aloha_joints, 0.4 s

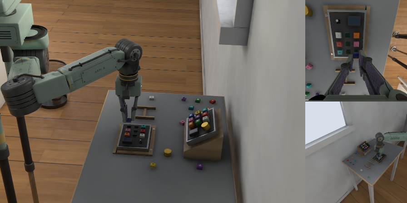R joints 87 98 -77 125 104 -96 -45, 577 -155 868, 0 0 -100, -99 11 0, 15. Torso joints 591. Base. Camera 603 -1417 1694, 4 85 -52, 100 -3 2
[1.523, 1.705, -1.340, 2.174, 1.815, -1.678, -0.784, 0.12, 0.591, 0.000, 0.000, 0.000]

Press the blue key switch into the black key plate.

[1.531, 1.692, -1.387, 2.190, 1.777, -1.645, -0.778, 0.07, 0.591, 0.000, 0.000, 0.000]
